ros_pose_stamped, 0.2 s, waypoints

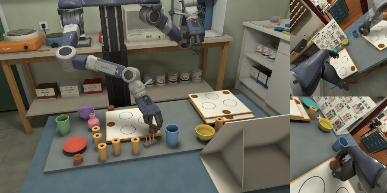R 580 113 64, 0 0 -100, 87 50 0, 44, tips 15 17 124, 24 76 125, 6 76 125, -10 41 57, -22 40 52. L 300 381 300, 0 0 -100, -100 0 0, 96, tips 15 12 123, 23 -106 124, 6 -106 125, -10 -40 66, -21 -39 60. Base. Camera 1370 -43 649, -86 14 -48, 18 98 -3
right_pose: {position: {x: 0.5803, y: 0.1129, z: 0.0641}, orientation: {x: -0.501, y: -0.865, z: -0.002, w: 0.002}}
right_gripper: {position: 0.0441}
right_thumb: {thumb_x: 0.0146, thumb_y: 0.0170, thumb_z: 0.1242}
right_index: {index_x: 0.0241, index_y: 0.0762, index_z: 0.1255}
right_middle: {middle_x: 0.0061, middle_y: 0.0760, middle_z: 0.1250}
right_ring: {ring_x: -0.0100, ring_y: 0.0414, ring_z: 0.0573}
right_little: {little_x: -0.0219, little_y: 0.0400, little_z: 0.0521}
left_pose: {position: {x: 0.3001, y: 0.3811, z: 0.3001}, orientation: {x: 0.707, y: -0.707, z: 0.000, w: 0.002}}
left_gripper: {position: 0.0960}
left_thumb: {thumb_x: 0.0151, thumb_y: 0.0123, thumb_z: 0.1230}
left_index: {index_x: 0.0232, index_y: -0.1056, index_z: 0.1243}
left_middle: {middle_x: 0.0059, middle_y: -0.1062, middle_z: 0.1253}
left_ring: {ring_x: -0.0098, ring_y: -0.0397, ring_z: 0.0665}
left_little: {little_x: -0.0214, little_y: -0.0388, little_z: 0.0598}
base: {forward: 0.0000, left: 0.0000, turn_left: 0.000}

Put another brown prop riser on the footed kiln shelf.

right_pose: {position: {x: 0.5697, y: 0.1058, z: 0.0833}, orientation: {x: -0.478, y: -0.878, z: -0.001, w: 0.002}}
right_gripper: {position: 0.0487}
right_thumb: {thumb_x: 0.0147, thumb_y: 0.0155, thumb_z: 0.1242}
right_index: {index_x: 0.0241, index_y: 0.0778, index_z: 0.1254}
right_middle: {middle_x: 0.0061, middle_y: 0.0786, middle_z: 0.1250}
right_ring: {ring_x: -0.0100, ring_y: 0.0404, ring_z: 0.0613}
right_little: {little_x: -0.0210, little_y: 0.0392, little_z: 0.0560}
left_pose: {position: {x: 0.2999, y: 0.3810, z: 0.3002}, orientation: {x: 0.707, y: -0.707, z: -0.001, w: 0.002}}
left_thumb: {thumb_x: 0.0150, thumb_y: 0.0121, thumb_z: 0.1231}
left_index: {index_x: 0.0231, index_y: -0.1057, index_z: 0.1242}
left_middle: {middle_x: 0.0060, middle_y: -0.1062, middle_z: 0.1253}
left_ring: {ring_x: -0.0098, ring_y: -0.0397, ring_z: 0.0663}
left_little: {little_x: -0.0211, little_y: -0.0384, little_z: 0.0605}
base: {forward: -0.0001, left: -0.0001, turn_left: 0.000}
